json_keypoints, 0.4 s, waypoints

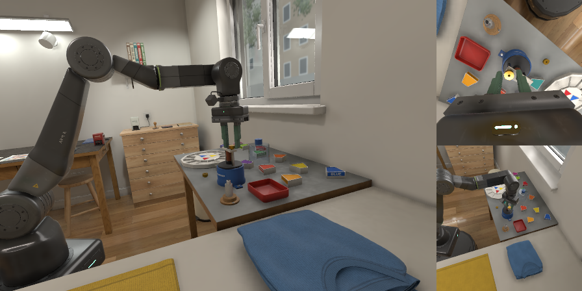R 620 213 139, 0 0 -100, -89 45 0, 31. Camera 652 -452 280, -11 97 -21, 99 10 -8
{"arm": {"points": [619.8, 213.4, 258.9, 642.2, 201.9, 138.8, 597.0, 224.5, 138.9]}}

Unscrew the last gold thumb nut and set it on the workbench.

{"arm": {"points": [619.0, 212.9, 259.0, 628.7, 208.4, 139.0, 610.8, 217.2, 138.9]}}
